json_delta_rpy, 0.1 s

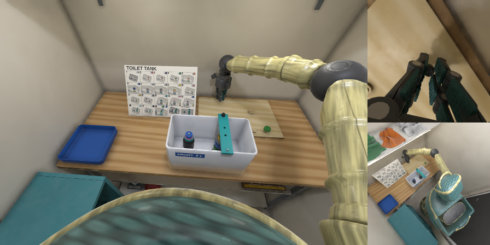R 933 -8 67, 1 -1 -100, 72 -69 1, 14. Base. Camera 126 20 702, 63 17 -75, 26 -97 0

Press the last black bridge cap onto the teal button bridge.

{"arm": {"position": {"x": -12.2, "y": -0.4, "z": 19.8}, "rotation": {"roll": 0.5, "pitch": 0.1, "yaw": -1.4}, "grip": 0.06}}
